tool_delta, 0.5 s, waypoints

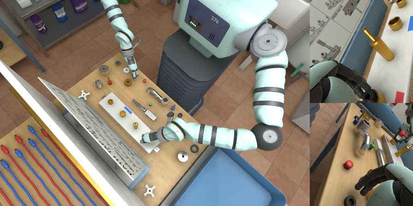R -44 856 528, 0 100 0, 33 0 -95, 33, tips 12 17 104, 20 62 105, 5 62 105. L 43 818 154, 1 100 1, 98 -1 20, 13, tips 13 -25 104, 20 -51 106, 5 -50 105. Base. Camera 881, 8 92 38, 100 -9 0

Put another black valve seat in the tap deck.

R499501517500499501474t502523494i499487498m500488497 L500500502501499501487t502484495i498508497m500507497 B501501500
